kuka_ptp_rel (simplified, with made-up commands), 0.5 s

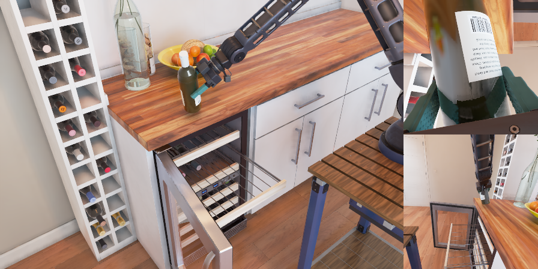R joints -1 36 46 108 -62 -1 5, 763 473 1051, 34 71 -61, -93 18 -32, 73. Camera -268 1138 1651, 68 -47 -56, -59 -81 -4

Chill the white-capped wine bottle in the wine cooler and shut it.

PTP_REL {A1 7.44, A2 -1.92, A3 12.25, A4 8.57, A5 -8.20, A6 10.05, A7 -9.37}
GRIP(62.4)
